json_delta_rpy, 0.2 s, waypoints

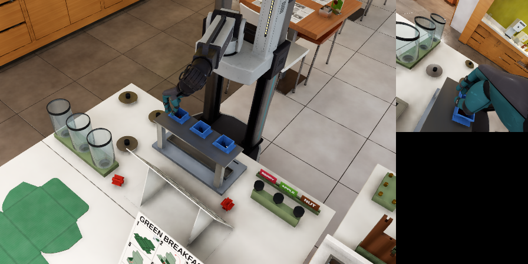R 568 119 1023, 10 8 -99, -13 -99 -9, 12, tips 15 34 122, 24 61 123, 6 61 123, -9 32 78, -18 32 70. Base. Camera 1374 852 2067, -55 -40 -73, -63 77 6

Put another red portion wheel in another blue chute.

{"arm": {"position": {"x": 40.1, "y": -7.4, "z": -7.7}, "rotation": {"roll": 3.6, "pitch": -2.0, "yaw": -8.0}, "thumb": {"thumb_x": 0.2, "thumb_y": 0.6, "thumb_z": 0.0}, "index": {"index_x": -0.2, "index_y": 0.7, "index_z": -0.1}, "middle": {"middle_x": 0.0, "middle_y": -0.1, "middle_z": 0.0}, "ring": {"ring_x": 0.4, "ring_y": 0.1, "ring_z": -0.4}, "little": {"little_x": 0.2, "little_y": 0.1, "little_z": 0.4}}}
